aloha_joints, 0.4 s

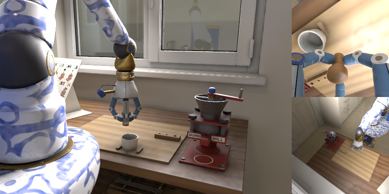R joints -29 33 -34 121 34 35 -60, 447 7 77, 0 1 -100, 85 53 1, 16, tips 0 -20 131, 12 6 132, -13 7 132. Torso joints 532. Camera -244 -387 352, 89 41 -23, 42 -91 0
[-0.514, 0.580, -0.595, 2.120, 0.586, 0.606, -1.053, 0.11, 0.000, -0.020, 0.131, 0.012, 0.006, 0.132, -0.013, 0.007, 0.132, 0.532]

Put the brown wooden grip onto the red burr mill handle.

[-0.373, 0.511, -0.707, 2.007, 0.495, 0.805, -1.181, 0.01, 0.000, -0.013, 0.127, 0.002, 0.001, 0.125, -0.002, 0.000, 0.123, 0.532]
